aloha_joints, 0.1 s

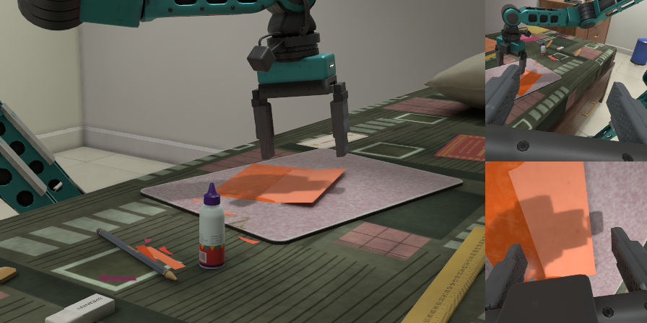R joints 43 36 -36 65 44 -86 -48, 549 -366 59, 11 -7 -99, 85 -51 13, 94. L joints 30 27 -16 85 119 -92 102, 437 108 279, -22 -97 -7, -97 23 -9, 94. Torso joints 40. Camera 297 -1350 299, 16 95 -25, 99 -17 1
[0.521, 0.474, -0.273, 1.482, 2.080, -1.608, 1.785, 1.00, 0.751, 0.625, -0.636, 1.139, 0.760, -1.494, -0.834, 1.00, 0.040]

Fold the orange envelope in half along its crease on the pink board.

[0.521, 0.474, -0.273, 1.482, 2.081, -1.609, 1.785, 1.00, 0.793, 0.559, -0.648, 0.952, 0.784, -1.468, -0.918, 1.00, 0.040]
